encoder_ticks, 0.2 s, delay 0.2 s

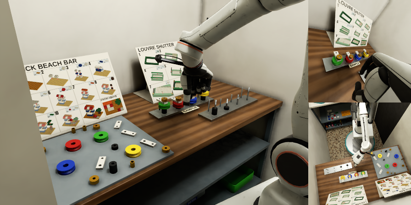R joints -4 -1 123 -58 48 69, 574 -56 929, 1 -1 -100, 68 -73 1, 15, tips 25 41 154, 24 93 156, 9 61 105, -15 57 94, -31 56 84. Torso joints 427. Base. Camera -155 471 1330, 81 -41 -41, -45 -89 -1
2002,2040,3442,1386,2600,2834,15,25,41,154,24,93,156,9,61,105,-15,57,94,-31,56,84,427,0,0,2048

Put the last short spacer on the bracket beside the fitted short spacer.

1859,2040,3440,1378,2661,2877,15,24,41,154,24,92,156,9,61,105,-14,58,93,-30,55,84,427,0,0,2048
